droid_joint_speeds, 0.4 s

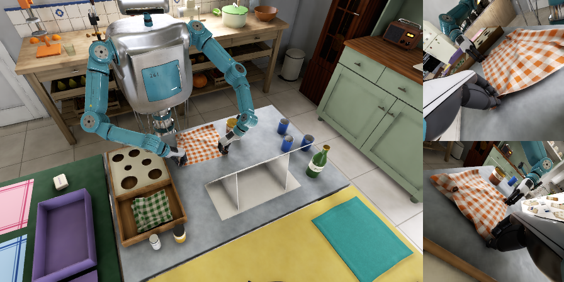R joints 40 31 -53 87 70 -59 -42, 458 -106 15, 0 0 -100, 25 97 0, 0, tips 16 46 124, 21 59 125, 4 54 125. L joints 63 24 -73 51 104 -66 -86, 516 141 15, 0 0 -100, 15 99 0, 0, tips 17 -47 124, 21 -60 125, 4 -51 126. Torso joints 349. Base. Camera 1134 -360 928, -57 38 -73, 54 84 2

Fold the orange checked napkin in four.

[0.10, 0.09, 0.06, 0.31, -0.03, -0.19, 0.31, 1.00, 0.000, 0.000, 0.000, 0.000, 0.000, 0.000, 0.000, 0.000, 0.000, 0.07, 0.30, 0.03, 0.63, -0.09, 0.03, 0.51, 1.00, 0.000, 0.000, 0.000, 0.000, 0.000, 0.000, 0.000, 0.000, 0.000, 0.001, 0.000, 0.000, 0.000]
